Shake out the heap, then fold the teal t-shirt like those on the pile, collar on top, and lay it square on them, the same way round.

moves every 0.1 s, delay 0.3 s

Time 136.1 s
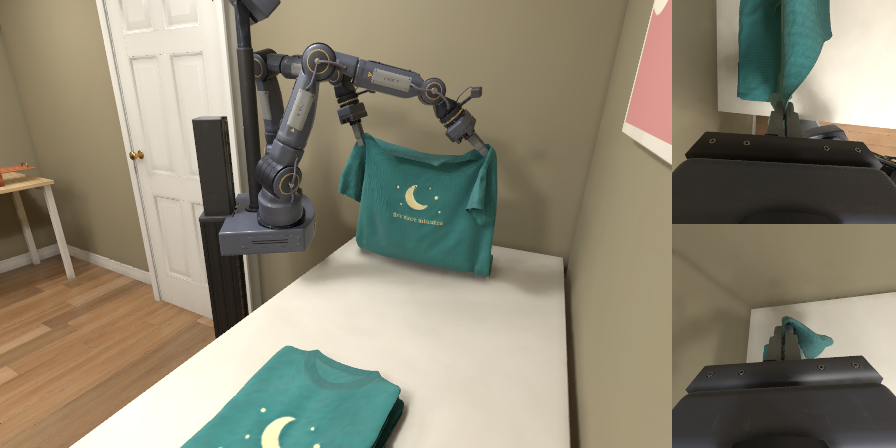C520 R607543511570570488461524411003e490483525 L524543558532594489452506413002e438478605

R505499509 L506499510500501500500 B491490502
R506499508 L507499510 B491490502
R506499509 L507499510 B490490503
R507499510 L508499511 B489489503
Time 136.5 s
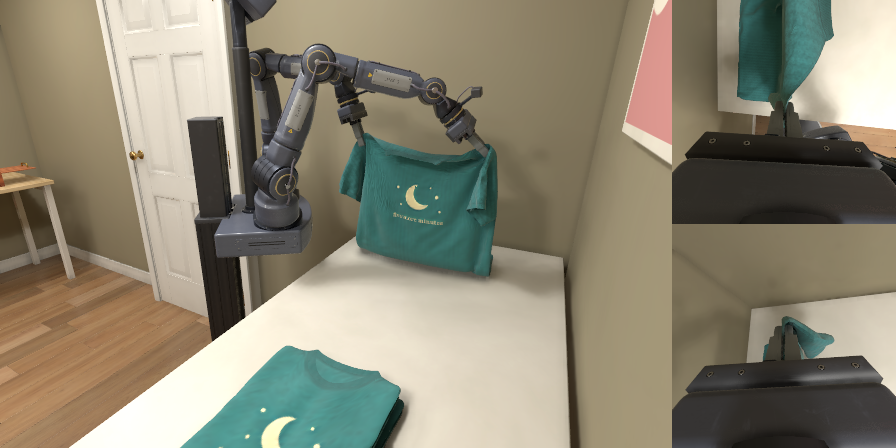C520 R607543511570571488461524411003e490484524 L524543558532594489452506412002e437478603

R507499510500501500500 L507499512 B489488503
R507499510 L507499512500501500500 B489488503
R507499510 L508500512 B489488503
R508499510 L509499513 B488488503
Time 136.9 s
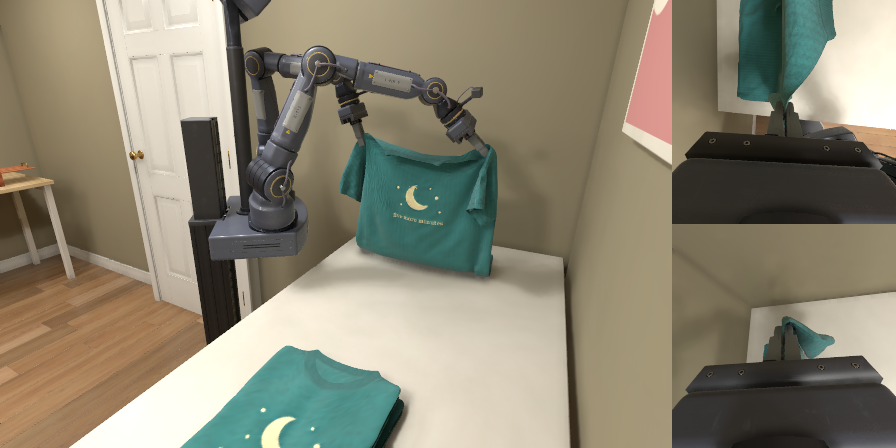C520 R607543511570571488461524411003e490486522 L524543558532594489452506412002e435478599

R507499511500501499500 L509499513 B488487503
R508498511 L509499512500501499500 B488487503
R508498511 L509499513 B488487503
R508499510 L508499513 B488488503
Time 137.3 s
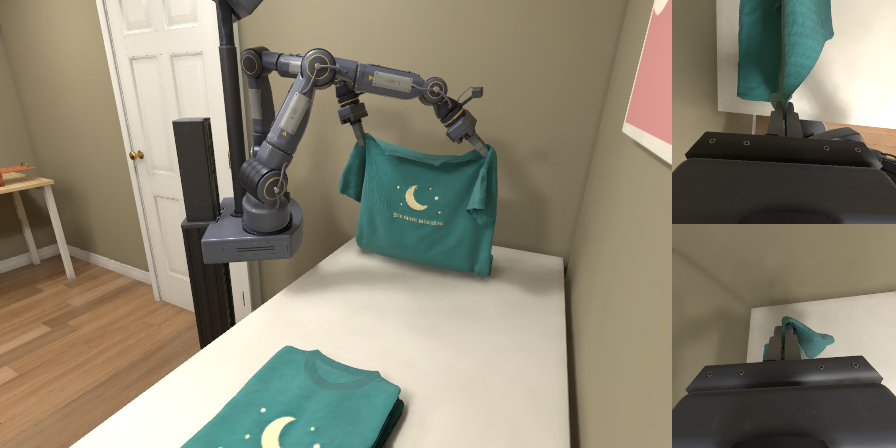C520 R608543511570571489461524411003e489488520 L524543558532594489452506412002e433477595

R507499511500501500500 L508499513499500500500 B488487503
R507498511 L508499512499501500500e507500499 B488487503
R507499510 L509500511e507500498 B489488503
R507499509 L508500511e508501500 B489488503
